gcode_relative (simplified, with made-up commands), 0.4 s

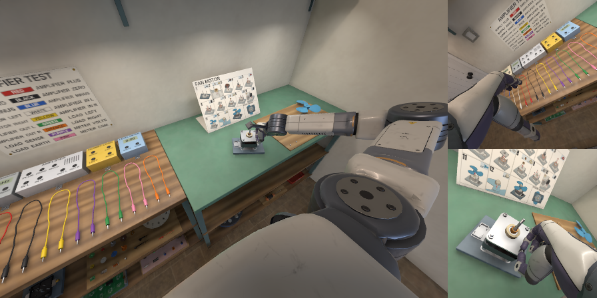R 468 -518 81, 10 3 -99, 81 -59 6, 0, tips 18 35 106, 19 55 108, 7 44 72, -9 40 64, -21 39 58. L 380 400 386, 0 0 -100, -100 0 0, 96, tips 15 12 123, 21 -106 124, 4 -106 125, -13 -107 122, -28 -104 102. Base. Camera 114 -47 612, 55 -40 -73, -59 -81 0

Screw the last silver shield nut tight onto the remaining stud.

T1 G91 G1 X-2.4 Y0.4 Z-0.3 A4.0 B2.7 C-47.7 S0.0
T1 M100 (thumb) -0.5 3.1 -0.8
T1 M100 (index) 0.6 -2.5 -0.7
T1 M100 (middle) 0.1 0.2 -4.1
T1 M100 (ring) -0.4 0.5 -2.6
T1 M100 (little) -0.3 1.3 -2.6
